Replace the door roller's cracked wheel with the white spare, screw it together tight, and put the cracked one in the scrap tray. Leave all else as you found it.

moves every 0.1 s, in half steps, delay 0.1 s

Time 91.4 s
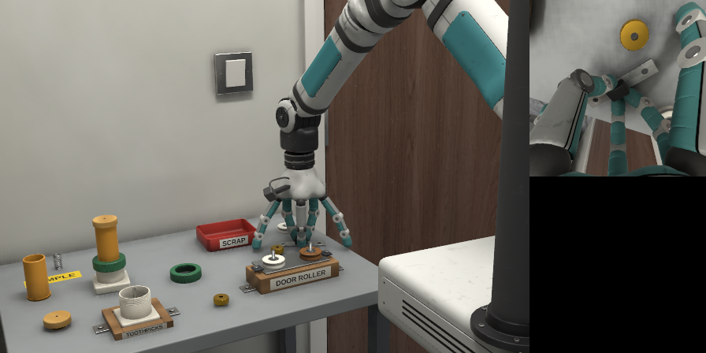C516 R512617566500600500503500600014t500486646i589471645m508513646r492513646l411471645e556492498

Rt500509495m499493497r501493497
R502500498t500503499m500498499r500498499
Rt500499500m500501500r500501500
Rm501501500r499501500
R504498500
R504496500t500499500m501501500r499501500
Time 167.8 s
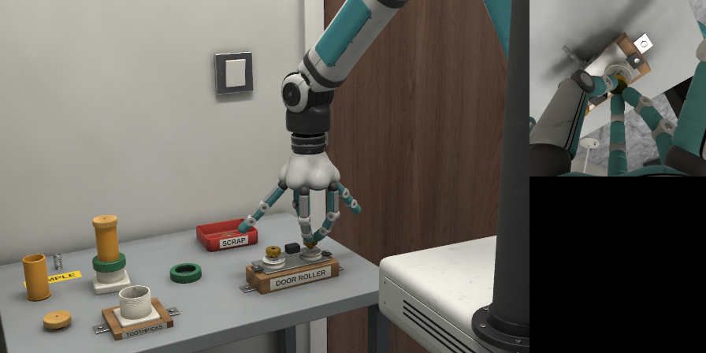C516 R515601529500600500528500404012t500486646i612463629m508511647r491511646l387463629e566472471

R504508500500606500500m501500500
R504508500500608500500
R504508500500608500500
R504508500500606500500
R504508500500606500500
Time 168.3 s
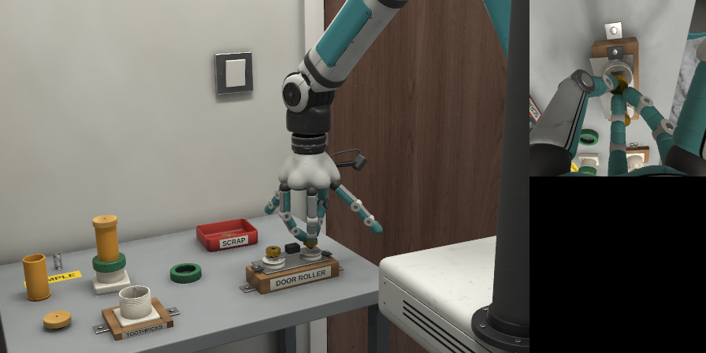C516 R514601529500600500435500424012t500486646i612463629m509512646r492512646l387463629e566472471

R504506498500606500500
R504506498500606498500
R504506500500606498500
R504506500500606500500
R504506498500606500500t500499501r499499501
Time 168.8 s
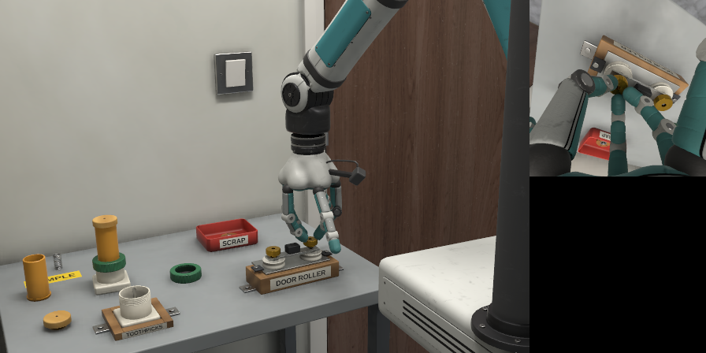C516 R514601530500600500401500513012t500486646i612463629m509511646r492512646l387463629e566472471

R504506498500606500500m499500501
R504506498500606500500
R504508498500608500500
R504508498500608500500m499500500
R504508498498606500500
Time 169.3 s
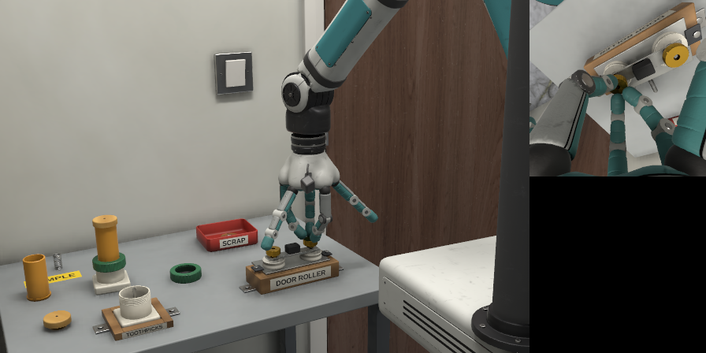C516 R514601530500600501457500590011t500486647i612463629m508511647r492511647l387463629e566472471

R504508498498606500500r499500500
R504508498500606500500
R504508498500606500500t500499500
R504508498500606500500m499501500
R504506498500606500500
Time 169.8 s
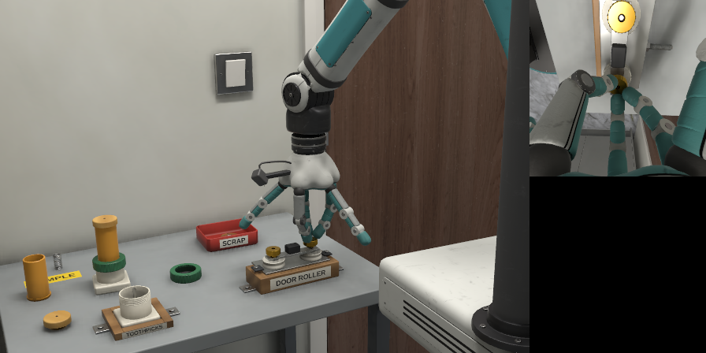C516 R515601530500600500552500585011t500486647i612463629m508511647r492511647l387463629e566472471

R504506498500606500500
R504506498500606500500
R502506498500606500500m500501500
R502506498500606500500r499501500
R502506498500606502500
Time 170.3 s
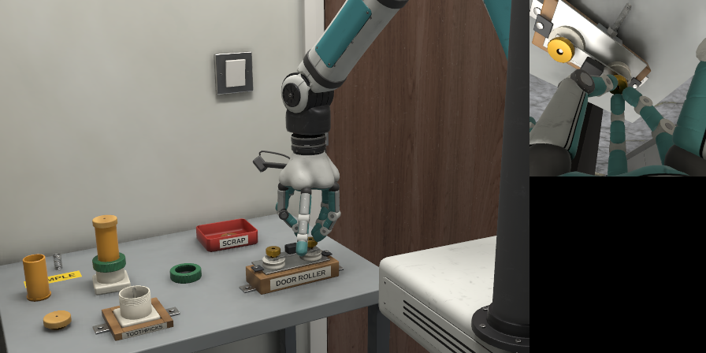C516 R515601529501600500600499503012t500486646i612463629m508511646r492511647l387463629e566472471

R502506500500606502500
R504500500500580500500r499500501
R504494500500538500500
R502492500t500499501
R502492498
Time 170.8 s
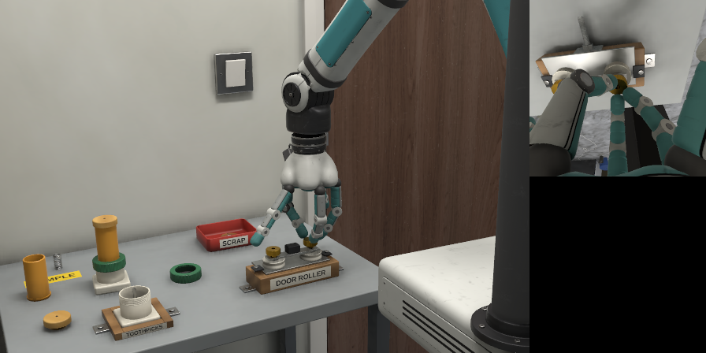C516 R515601529500600500581500441013t500486647i612463629m508512646r491512647l387463629e566472471

Rt500501500m500499500r501499499
hold
hold
R504498500500472500500
R504498500500430500500
R502498500500404500500
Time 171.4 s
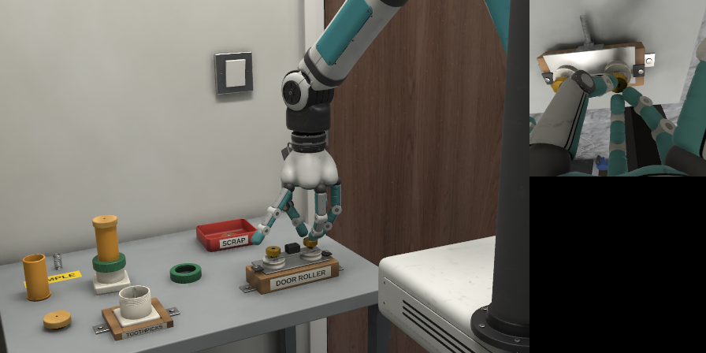C516 R515600529500600500586500448011t500486647i612463629m508511646r492511646l387463629e567472471

R502500500500396500500
R502500500500396500500
R502498498500396500500
R502498498500396500500
R504498500498396500500
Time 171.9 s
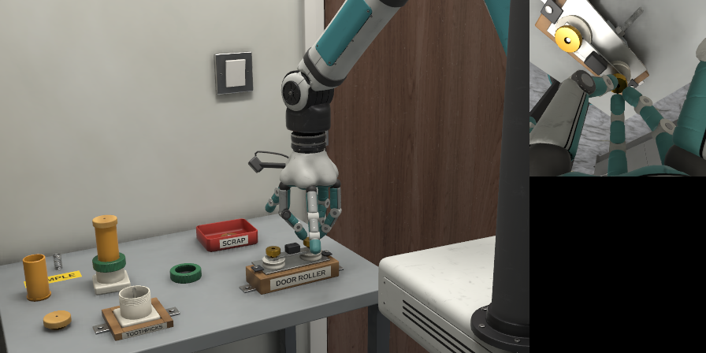C516 R514600529500600500591500541011t500486647i612463629m508511646r492511646l387463629e567472471

R504498500498398500500
R502498500500398500500
R502498498500396500500
R502498498500396500500
R504498500500396502500
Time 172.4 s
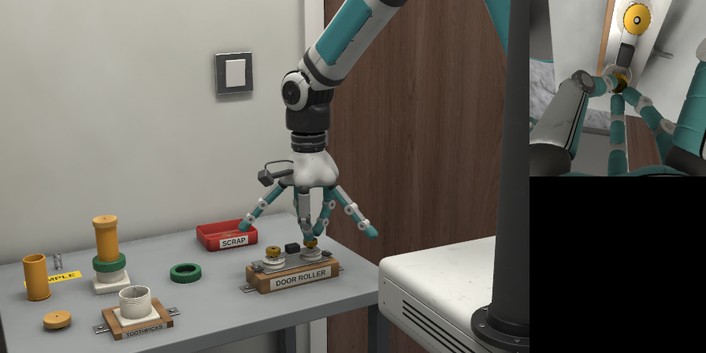C516 R515600529501600500516500599011t500486647i612463629m508511646r492511646l387463629e567472471

R504498500500396500500
R502498500500396500500
R500500498500396500500
R502498500500398500500
R504498500500398500500
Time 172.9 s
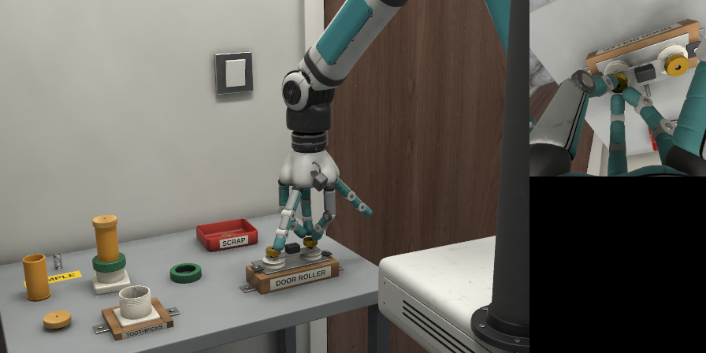C516 R514600529500600500426500567011t500486647i612463629m508511646r492511646l387463629e567472471

R504498500500396500500
R502498498500396500500
R502498498500396500500
R502498498500396500500
R502498500500396500500
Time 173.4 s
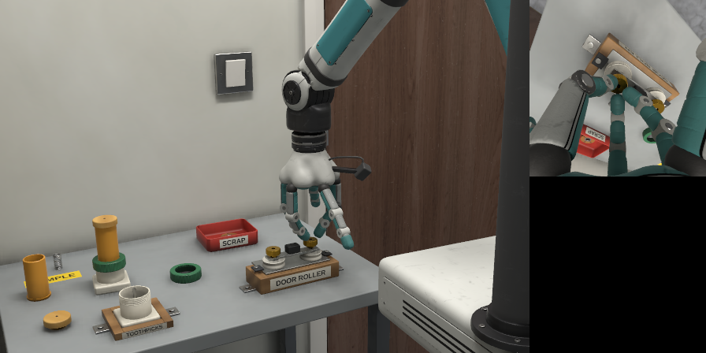C516 R515600529500600500403500474011t500486647i612463629m508511646r492511646l387463629e567472471

R502498500500396500500
R504498500500396500500
R504498498500398500500
R502498498500398500500
R502498498500396500500
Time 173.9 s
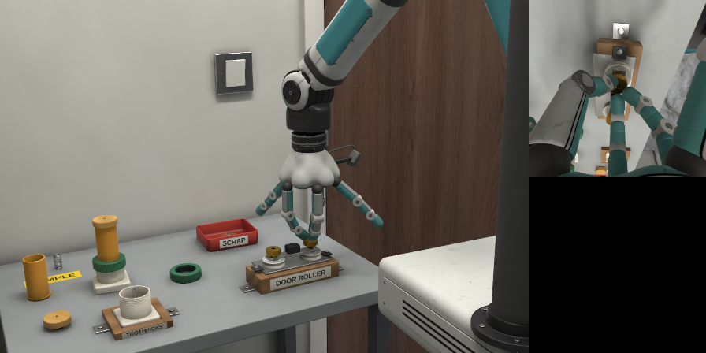C516 R515600529500600500469500405011t500486647i612463629m508511646r492511646l387463629e567472471

R502498500500396500500
R504502500500410502500
R504508500500450502500
R504512500500498500500
R502510500500550500500r500501501
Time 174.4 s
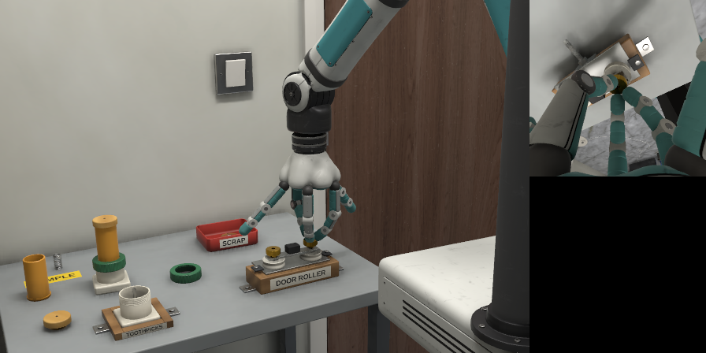C516 R515601529500600500548500412011t500486647i612463629m508511646r492511646l387463629e566472471

R502508500500590500500
R504508500500604500500
R504508500500606498500r498501502
R504508500500606498500
R504508500500606500500t500499500
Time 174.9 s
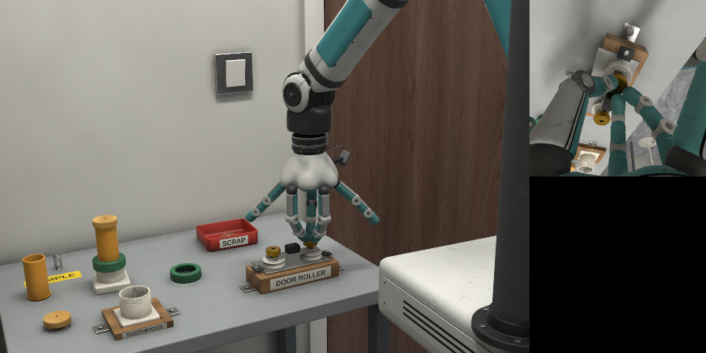C516 R514601529500600500475500403011t500486647i612463629m508511647r493511645l387463629e566472471

R504508500500606500500
R504508500500606498500r497502503
R506508499500606498500
R506508499500608498500r496502503
R506508499500608498500
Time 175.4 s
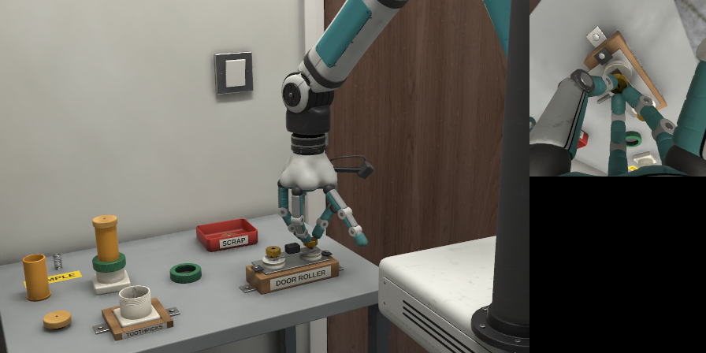C516 R514601529499600500405500467011t500486647i612463629m508511647r493510646l387463629e566472471

R506508497498606498500
R506508497498606500500r495503503
R506508497500606500500
R506508497498606498500r494503504
R504508498498606498500
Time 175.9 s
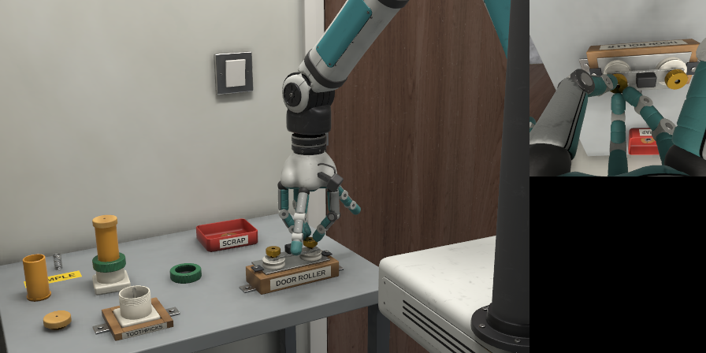C516 R514601530499600501421499562011t500486647i612463629m509511647r493510646l387463629e566472471

R504508498498606500500r494504504
R506508495498606500500
R506508495498608500500r494505504
R504508496500608500500r493506504
R504508496500606500500
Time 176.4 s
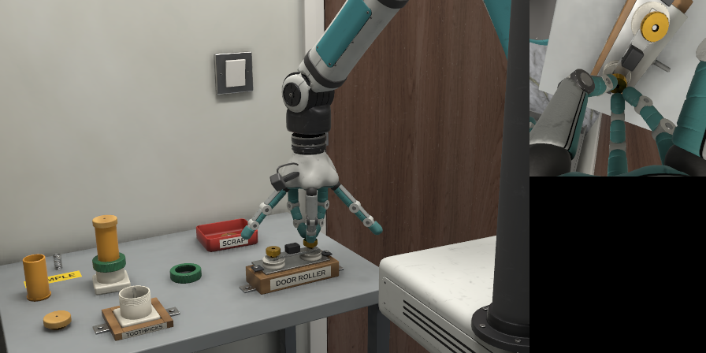C516 R514601530500600500509500600011t500486647i612463629m508511647r493510646l387463629e566472471

R504508496498606500500
R504508496498606500500r493506504
R504508498500606502500
R504508498500606502500
R504508496498606500500
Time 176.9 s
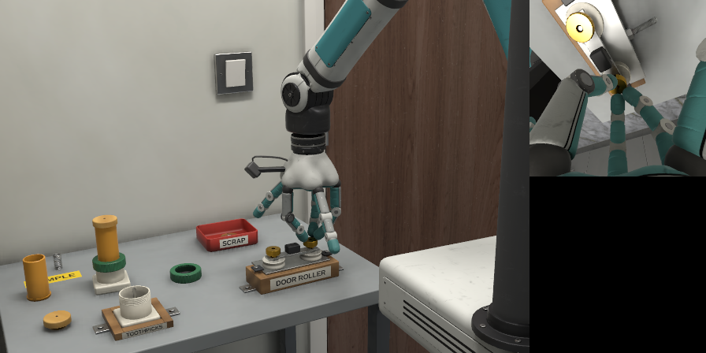C516 R515601530500600501588499547012t500486647i612463629m508511647r492511646l387463629e566472471

R502508498498606500500r493506504
R502508498500606500500
R504508498502604500500
R504502498502572502500
R502496498500530502500
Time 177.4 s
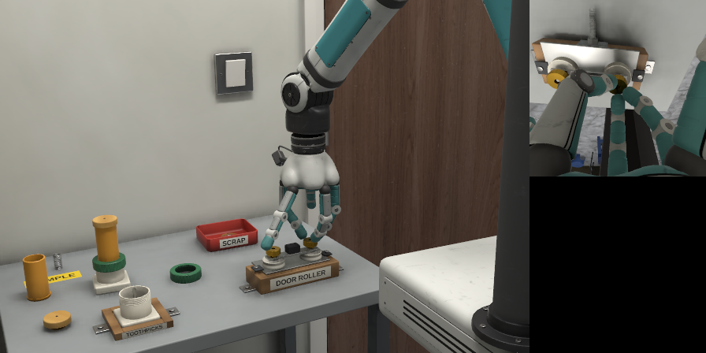C516 R515601530501600500588499452012t500486647i612463629m508511647r492511646l387463629e566472472

R502494498
Rr502498499
Rr505496497
Rr505496497
R502498498500498500500
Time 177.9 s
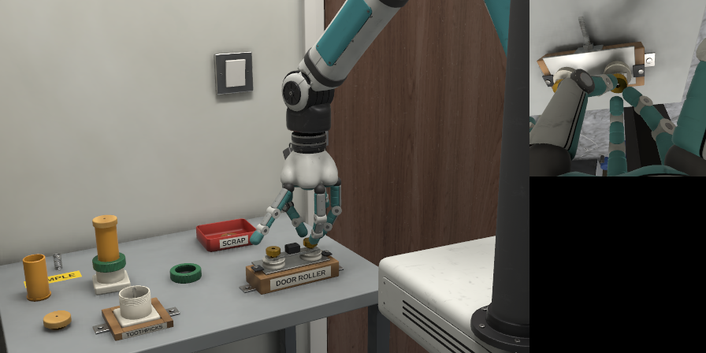C516 R515600529500600500581500441015t500485647i612463629m508511647r488514649l387463629e567472471

R502498498500464500500
R502498500500422500500
R504498500500402500500r501499500
R504498500500396500500
R502498500500396500500
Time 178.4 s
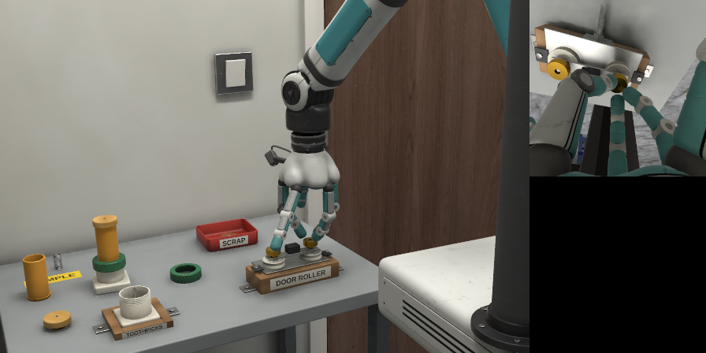C516 R515600529500600500599500486013t500485647i612463629m508511647r491512647l387463629e567472471

R502498498500396502500
R502500498500396502500
R504498500500398500500
R502498500500396500500
R502498500500396500500
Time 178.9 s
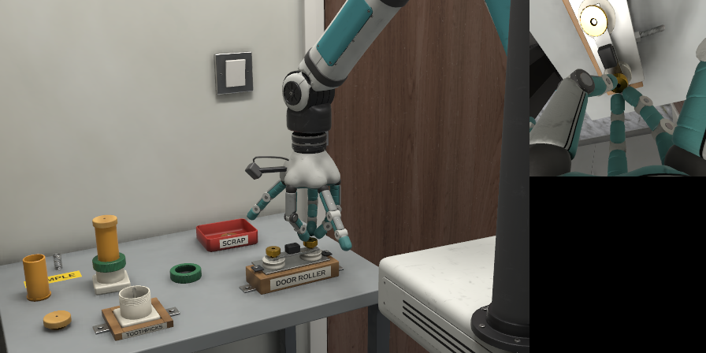C516 R515600529500600500566500575012t500486647i612463629m508511647r492511647l387463629e567472471

R502500500500396500500
R502498498500396500500
R504498498500398500500
R504498500500398500500
R502498500500396500500
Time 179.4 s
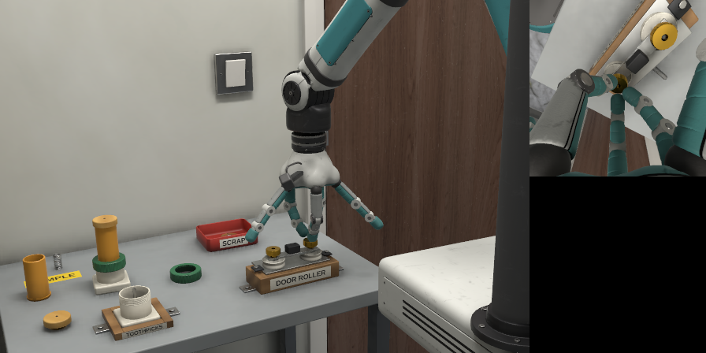C516 R515600529500600500473500596012t500486647i612463629m508511647r492511647l387463629e567472471

R502498500500396500500
R502498498500396500500
R502498498500396500500
R502498500500396500500
R504498500500396500500
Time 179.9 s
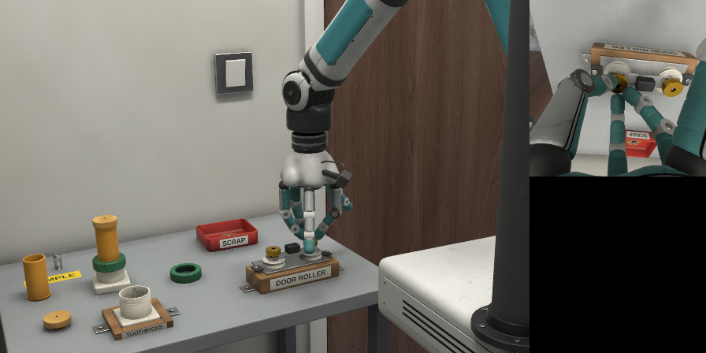C516 R515600529500600500404500529012t500486647i612463629m508511647r492511647l387463629e567472471

R504500498500396500500
R502498498500398500500
R502498500500398500500
R502498500500396500500
R502498500500396500500
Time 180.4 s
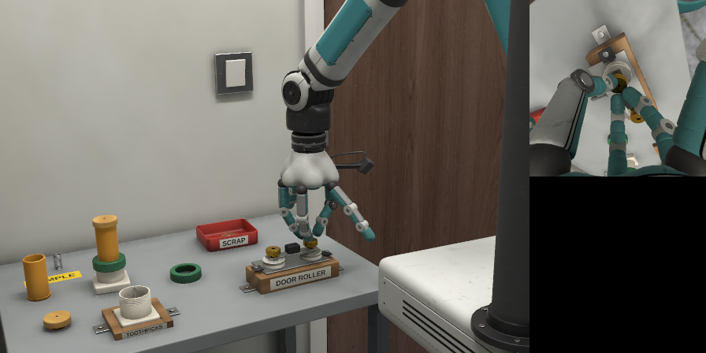C516 R515600529500600500423500436012t500486647i612463629m508511647r492511647l387463629e567472471

R502498498500396500500
R504498498500396500500
R504498498500396502500
R504498500500396502500
R502502500500418500500
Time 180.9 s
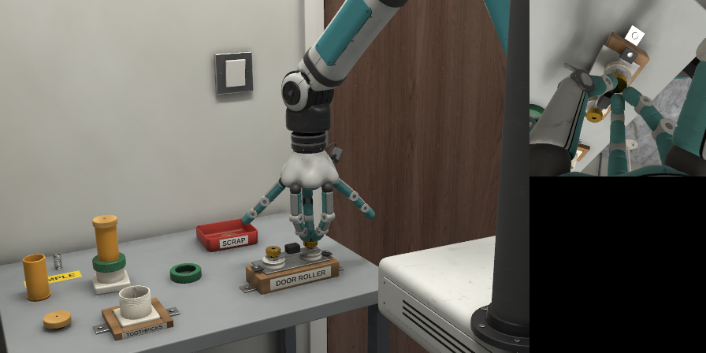C516 R515600529500600500512500401012t500486647i612463629m508511647r492511647l387463629e567472471

R502510500500458500500
R502512500500508500500
R504508500500562500500
R502508500500594500500t500501500m499501500
R502508500500604500500
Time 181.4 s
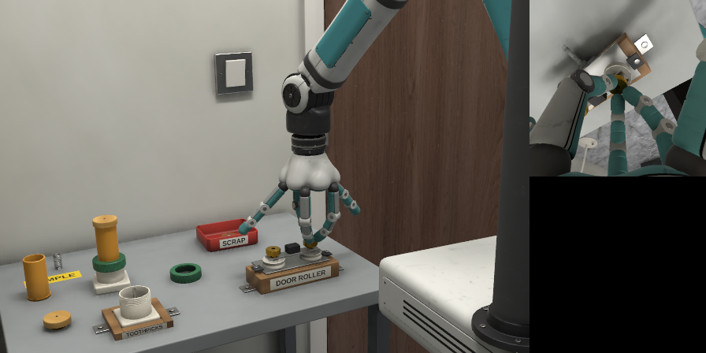C516 R515601529500600500530500404012t500486647i612463629m509510646r492511646l387463629e566472472

R504506500502606500500
R504506500502608500500r499500500
R504508500500608500500
R504506500500606500500
R504506500500606500500m498501501
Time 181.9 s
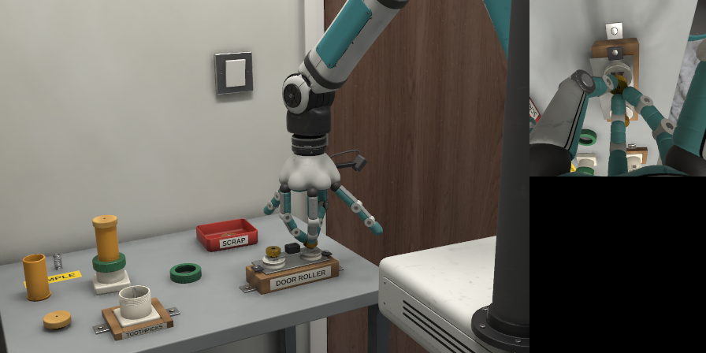C516 R514601529500600500436500423012t500486647i612463629m509511646r492512646l387463629e566472471

R502506500500606500500
R504506500500606500500m498501501
R504506500500606500500
R504506500500606500500t500499500
R504506500500606498500m498502500
